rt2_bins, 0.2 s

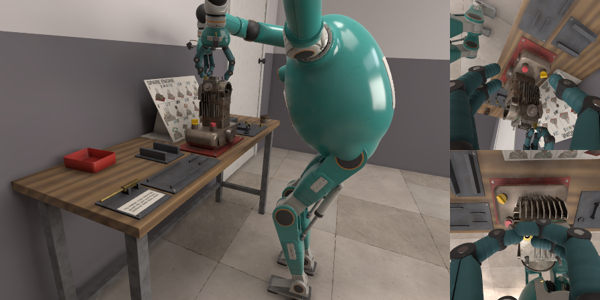R 472 134 976, 0 0 -100, 3 -100 0, 0, tips 0 -10 131, 12 -2 126, -12 14 132. L 327 326 1003, 11 -24 -97, 91 42 0, 63, tips 0 41 145, 12 -39 147, -12 -39 147. Base. Camera -89 1158 1063, 38 -86 -33, -91 -42 4

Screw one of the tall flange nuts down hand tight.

0 128 128 127 128 128 171 255 128 119 133 128 131 130 128 138 132 128 128 128 128 128 128 127 128 128 128 128 128 128 128 128 128 128 128 128
